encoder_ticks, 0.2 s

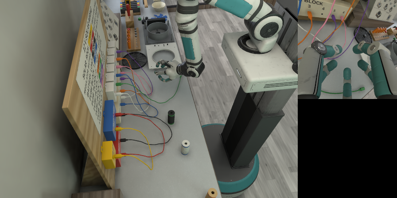R joints 1 54 140 38 -69 119, 462 -155 214, 61 -60 -52, -78 -56 -27, 46, tips 0 -31 147, 30 -10 147, 19 25 147, -18 25 146, -29 -10 147. Torso joints 922. Base. Camera 561 767 1059, -1 -65 -76, -100 8 -5
2064,2658,3645,2485,1259,3398,46,0,-31,147,30,-10,147,19,25,147,-18,25,146,-29,-10,147,922,0,0,2048

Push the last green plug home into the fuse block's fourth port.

2079,2702,3628,2554,1271,3434,47,0,-30,146,31,-10,146,19,25,147,-18,25,147,-29,-10,146,922,0,0,2048
